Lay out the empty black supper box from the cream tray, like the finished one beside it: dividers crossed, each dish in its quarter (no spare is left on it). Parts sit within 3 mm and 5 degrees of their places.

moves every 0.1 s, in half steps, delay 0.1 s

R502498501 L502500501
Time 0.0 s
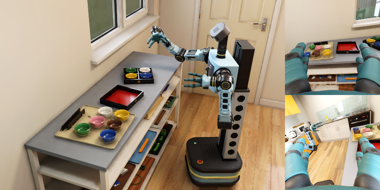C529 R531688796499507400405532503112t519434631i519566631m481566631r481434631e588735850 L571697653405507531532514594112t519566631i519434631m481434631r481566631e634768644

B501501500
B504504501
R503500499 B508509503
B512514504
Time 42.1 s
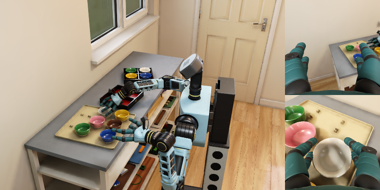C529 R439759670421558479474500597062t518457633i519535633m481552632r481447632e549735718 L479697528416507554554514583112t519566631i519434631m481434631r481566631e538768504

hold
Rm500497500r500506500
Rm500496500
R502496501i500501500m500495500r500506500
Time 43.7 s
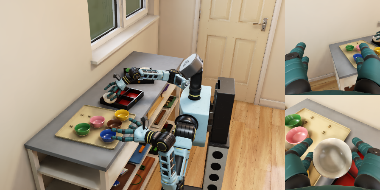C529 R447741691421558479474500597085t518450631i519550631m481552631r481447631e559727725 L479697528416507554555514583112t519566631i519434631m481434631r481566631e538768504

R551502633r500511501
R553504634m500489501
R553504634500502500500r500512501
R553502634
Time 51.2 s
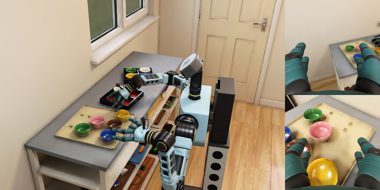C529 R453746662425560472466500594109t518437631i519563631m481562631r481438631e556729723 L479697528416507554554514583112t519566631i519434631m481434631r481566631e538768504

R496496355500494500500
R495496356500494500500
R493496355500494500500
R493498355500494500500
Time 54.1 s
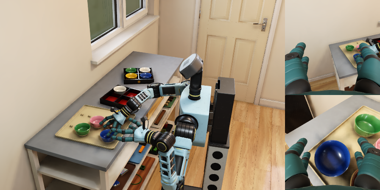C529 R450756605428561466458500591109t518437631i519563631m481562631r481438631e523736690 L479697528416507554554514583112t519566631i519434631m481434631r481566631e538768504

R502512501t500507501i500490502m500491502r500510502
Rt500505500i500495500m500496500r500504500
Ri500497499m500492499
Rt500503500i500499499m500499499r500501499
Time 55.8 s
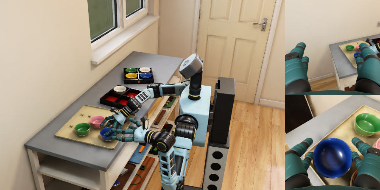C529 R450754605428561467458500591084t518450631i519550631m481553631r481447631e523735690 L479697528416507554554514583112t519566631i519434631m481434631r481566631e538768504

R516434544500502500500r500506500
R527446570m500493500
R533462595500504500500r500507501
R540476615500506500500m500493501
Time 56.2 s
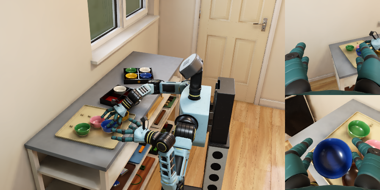C529 R452743611428561467458500591084t518450631i519550631m481553630r481447630e524730695 L479697528416507554554514583112t519566631i519434631m481434631r481566631e538768504

R543488626500506500500r500508501
R546496630500506500500m500492501
R545500631500506500500r500509501
R546502632501506498500m500491502r500509502
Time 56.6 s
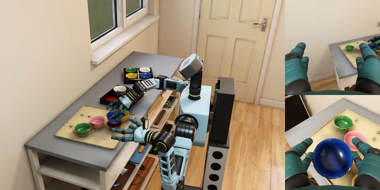C529 R458740630427560469461500592084t518450631i519550631m481553630r481447630e536730710 L479697528416507554555514583112t519566631i519434631m481434631r481566631e538768504

R546504632501506498500
R546504632501506498500m500490502r500510502
R546504632500506500500
R546504632500506500500
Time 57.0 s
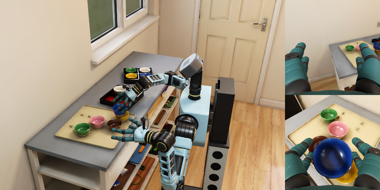C529 R466741652426561471464500593084t518450631i519550631m481553631r481448631e555728723 L479697528416507554555514583112t519566631i519434631m481434631r481566631e538768504

R546502632500506500500m500489501r500511501
R545502631501506498500
R545502631501506498500m500488501
R545502631501506498500
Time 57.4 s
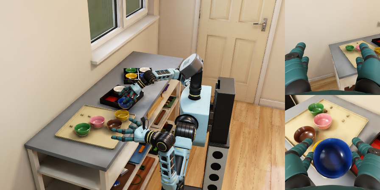C529 R473741674425560473467500594084t518450631i519550631m481553631r481448631e578722729 L479697529416507554555514583112t519566631i519434631m481434631r481566631e538768504

R545500631500506500500m500487501r500512501
R546500630500506500500
R545500631500506500500
R546500630500506500500m500486501r500513501
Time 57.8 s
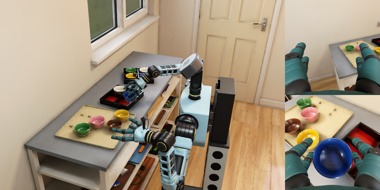C529 R481742696424561475469501595084t518450631i519550631m481553631r481448631e596714729 L479697529416507554555514583112t519566631i519434631m481434631r481566631e538768504

R546500630502506501500
R544500629502506501500e541488484
R543500622502506501500m500485501r500514500
R540500608500506500500
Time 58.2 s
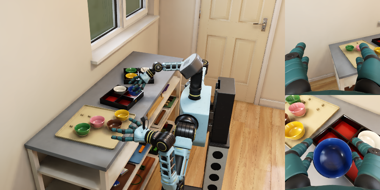C529 R488742718424561478473500596084t518450631i519550631m481552631r481448631e606709725 L479697529416507554555514583112t519566631i519434631m481434631r481566631e538768504

R531500587
R523500564501504498500m500484501r500514501
R516500541
Rr500515501
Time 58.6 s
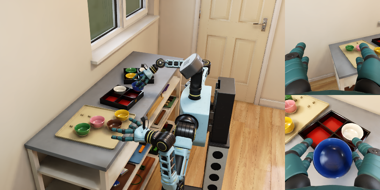C529 R493742734423560480475501597084t518450631i519550631m481552631r481448631e609709724 L479697529416507554554514583112t519566631i519434631m481434631r481566631e538768504

Rm500483500
hold
hold
Rm500483500r500516501
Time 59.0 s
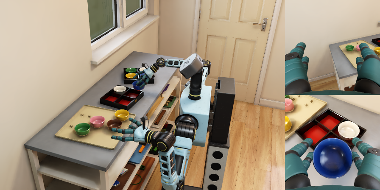C529 R494743737423561480476501597084t518450631i519550631m481552631r481448631e609709724 L479697529416507554554514583112t519566631i519434631m481434631r481566631e538768504

Rm500482501
R502498497
Rr500517501
hold
R502496497m500481501r500517502
hold
Rr500518502
Rm500481501
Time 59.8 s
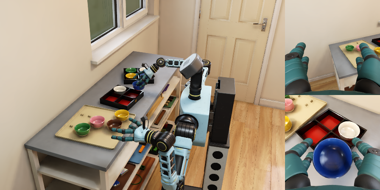C529 R494743736423561480476500597084t518450631i519550631m481552631r481448631e610709724 L479697529416507554554514583112t519566631i519434631m481434631r481566631e538768504

R498498499r500519501
R484500496m500480501
R466504492r500520501
R452510487
R451518486
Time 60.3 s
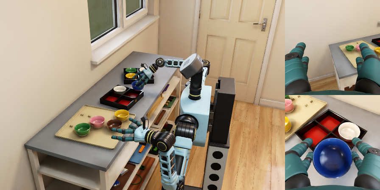C529 R492743736423561480476500597084t518450631i519550631m481552631r481448631e607710725 L479697529416507554554514583112t519566631i519434631m481434631r481566631e538768504

R459528488r500521500
R469540489m500479501
R483548493
R493552496r500521500
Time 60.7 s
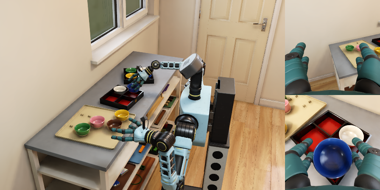C529 R484747734423561480476501597084t518450631i519550631m481552631r481448631e601712727 L479697529416507554554514583112t519566631i519434631m481434631r481566631e538768504

R500548500m500478501
R503540499m500477501
R503528499
R501520498t500494500i500506500m500483503r500515502
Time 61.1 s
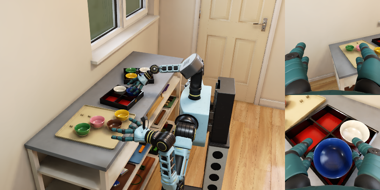C529 R483756734423561480476500597084t518450631i519550631m481552631r481449631e600713728 L479697529416507554554514583112t519566631i519434631m481434631r481566631e538768504

R501512498t500489500i500511500m500489505r500508504
R501508498m500491505r500506504
Ri500507500m500493504r500506504
Rm500494502r500505502
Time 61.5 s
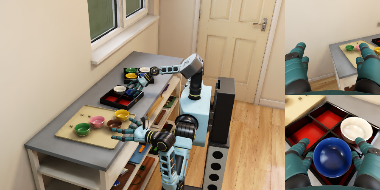C529 R483758734423561481476500597102t518440631i519559631m481553634r481447633e599714728 L479697529416507554554514583112t519566631i519434631m481434631r481566631e538768504

Rm500496501r500503501
R501502498m500497500r500502501
Rm500499500r500500501
Rm500500499r500499500
Rm500502499r500498499
Rm500503498r500497498
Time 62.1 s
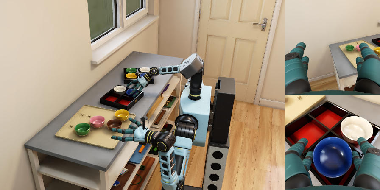C529 R483759733423561481476500597107t518439631i519562631m481555633r481444634e599714728 L479697529416507554554514583112t519566631i519434631m481434631r481566631e538768504

Rm500504499r500496498
Rm500505498r500495498
Rm500505499
hold
Rm500502499
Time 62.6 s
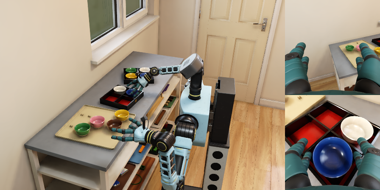C529 R483759733423561480476500597107t518439631i519562631m481559632r481440632e599714728 L479697529416507554554514583112t519566631i519434631m481434631r481566631e538768504

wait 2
R498498499
Rt500511500i500489500m500489500r500510500
Rt500504501i500495501m500494501r500505501
R501500498t500503500i500497500m500496500r500503500
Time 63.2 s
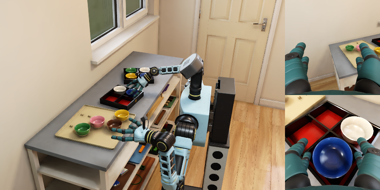C529 R483759733423561480476500597103t518441631i519560632m481559631r481441632e599714728 L479697529416507554554514583112t519566631i519434631m481434631r481566631e538768504

Rt500504500i500497500m500496500r500503500
Rt500504499i500497499r500503499
Rt500504499
Rt500502500i500497500m500501500r500498500
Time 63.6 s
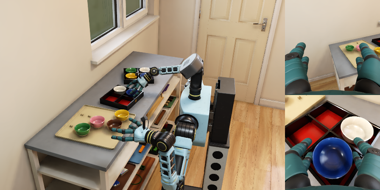C529 R483759733423561481476500597089t518448631i519554631m481553631r481446631e599714728 L479697529416507554554514583112t519566631i519434631m481434631r481566631e538768504

Rt500504501i500495501m500494501r500506501
Rt500509501i500487502m500486501r500514502
Rt500512501i500482501m500479501r500521501
Rt500509500i500486501m500481501r500518501
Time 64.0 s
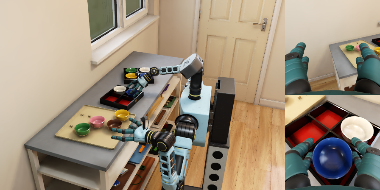C529 R483759733423561481476500597075t518455632i519546633m481552631r481447632e599714728 L479697529416507554554514583112t519566631i519434631m481434631r481566631e538768504

Rt500493499i500508498m500499499r500502499
hold
Rr500503499
Rt500496500m500497500r500504500
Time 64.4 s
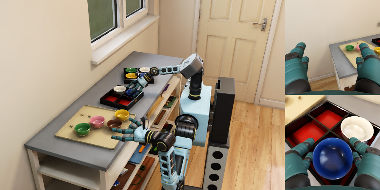C529 R483759733423561480476500597079t518452631i519547632m481553630r481447630e599714728 L479697529416507554554514583112t519566631i519434631m481434631r481566631e538768504

Rm500496501
Rm500495501r500504501
hold
Rm500495501
R503494499m500494501r500505501
R503492499
R503490499m500494501
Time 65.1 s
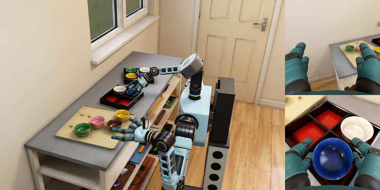C529 R483759733423561480476500597085t518449631i519550631m481553631r481448631e599714728 L479697529416507554554514583112t519566631i519434631m481434631r481566631e538768504

R504492498m500493501r500506501
R504496498
R504502498r500507501
R503506499m500493501
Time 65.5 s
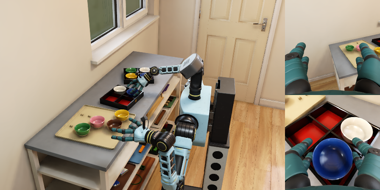C529 R483758733423561481476500597085t518449631i519550631m481552631r481447631e599714728 L479697529416507554554514583112t519566631i519434631m481434631r481566631e538768504

Rt500494500i500507500m500499502r500501502
Rt500489500i500511500m500505502r500495502
R501500498m500507502r500494502
Rm500507501r500493501
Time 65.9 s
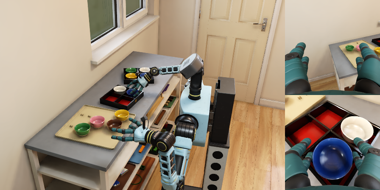C529 R483759733423561481476500597096t518444631i519555631m481554632r481446632e599714728 L479697529416507554554514583112t519566631i519434631m481434631r481566631e538768504

Rm500505499r500495499
hold
hold
hold
R503488499
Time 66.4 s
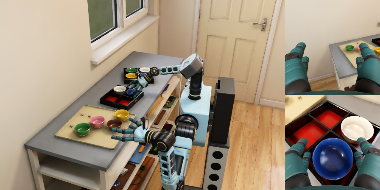C529 R483759733423561481476500597107t518438631i519561631m481561632r481439632e599714728 L479697529416507554554514583112t519566631i519434631m481434631r481566631e538768504

R503474499t500499500i500501501m500501500r500499500
R500456496
R494444490i500501500
R484444472
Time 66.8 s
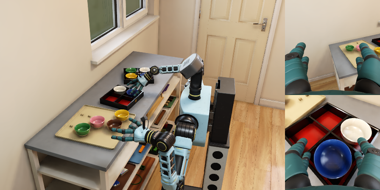C529 R483756733423561481476500597109t518437631i519562631m481562631r481438631e600713728 L479697529416507554554514583112t519566631i519434631m481434631r481566631e538768504

R470452451501500503500
R455464426
R442474407
R433484392
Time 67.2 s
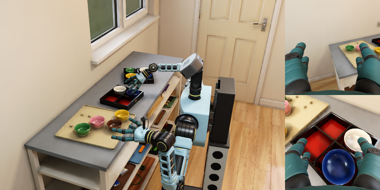C529 R478748727423561481476500597109t518437631i519563631m481562632r481438631e597714728 L479697529416507554554514583112t519566631i519434631m481434631r481566631e538768504

R427490387498498503500
R426494384e410532504
R427496382
R427496382500500504500
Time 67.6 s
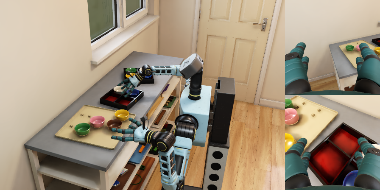C529 R466746709423560480475500597109t518437631i519563631m481562632r481438631e585720730 L479697529416507554554514583112t519566631i519434631m481434631r481566631e538768504

R425496381
R425496381
R425496381
R427498382500500504500
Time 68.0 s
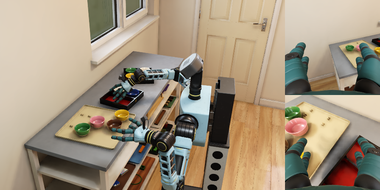C529 R453746689422559480475500597109t518437631i519563631m481562632r481438631e567725728 L479697529416507554554514583112t519566631i519434631m481434631r481566631e538768504

R427498382
R427498382
R427498382
R427498382498500503500
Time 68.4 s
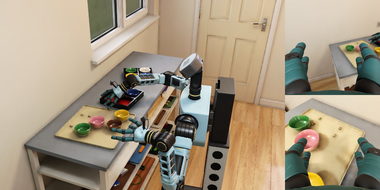C529 R440746669421558480475500597109t518437631i519563631m481562632r481438631e548729719 L479697528416507554554514583112t519566631i519434631m481434631r481566631e538768504

R429500383e407498417
R429500383
R428500385501498503500
R428500385501498503500
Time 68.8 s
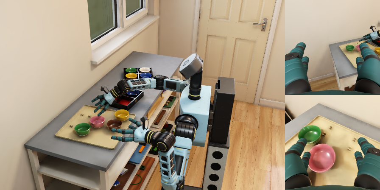C529 R428745650420557479475500597109t518437631i519563631m481562632r481438631e532729706 L479697528416507554554514583112t519566631i519434631m481434631r481566631e538768504

R428500388500498504500
R436506399
R447508415
R461514439
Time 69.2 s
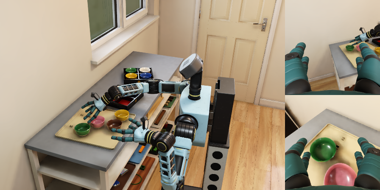C529 R415746631420556479474500597109t518437631i519563631m481562632r481438631e520728688 L479697528416507554554514583112t519566631i519434631m481434631r481566631e538768504

R476516461
R488514481
hold
hold
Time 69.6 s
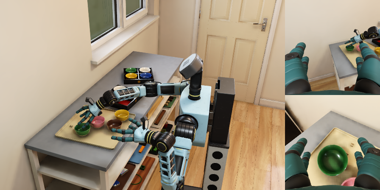C529 R409748622420556479474500597109t518437631i519563631m481562632r481438631e517727677 L479697528416507554554514583112t519566631i519434631m481434631r481566631e538768504

hold
hold
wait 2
R503498506
hold
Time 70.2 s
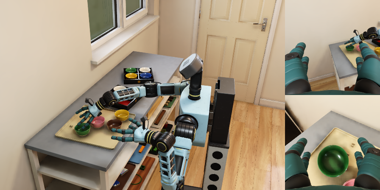C529 R409748622420555478474500597109t518437631i519563631m481562632r481438631e516727677 L479697528416507554554514583112t519566631i519434631m481434631r481566631e538768504

hold
hold
R502500501
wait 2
R503514502
R504528500
